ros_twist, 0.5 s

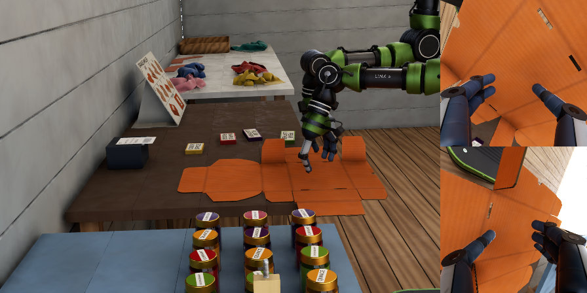R 440 -54 851, -17 54 -82, -39 73 56, 60, tips 0 -40 146, 12 38 147, -12 38 147. L 467 71 832, -8 -25 -97, 73 64 -23, 61, tips 0 40 145, 12 -38 147, -12 -38 147. Base. Camera 656 1639 1326, 5 -96 -27, -100 -4 -5

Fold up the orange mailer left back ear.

right_twist: {linear: {x: 0.027, y: 0.117, z: -0.070}, angular: {x: -0.71, y: -0.47, z: 0.81}}
right_gripper: {position: 0.061}
right_thumb: {thumb_x: 0.000, thumb_y: 0.000, thumb_z: 0.000}
right_index: {index_x: 0.000, index_y: 0.000, index_z: 0.000}
right_middle: {middle_x: 0.000, middle_y: 0.000, middle_z: 0.000}
left_twist: {linear: {x: 0.030, y: 0.145, z: 0.022}, angular: {x: -0.41, y: 0.18, z: 0.38}}
left_gripper: {position: 0.060}
left_thumb: {thumb_x: 0.000, thumb_y: -0.002, thumb_z: 0.000}
left_index: {index_x: 0.000, index_y: 0.000, index_z: 0.000}
left_middle: {middle_x: 0.000, middle_y: 0.000, middle_z: 0.000}
cmd_vel: {linear: {x: 0.000, y: 0.000}, angular: {z: 0.000}}
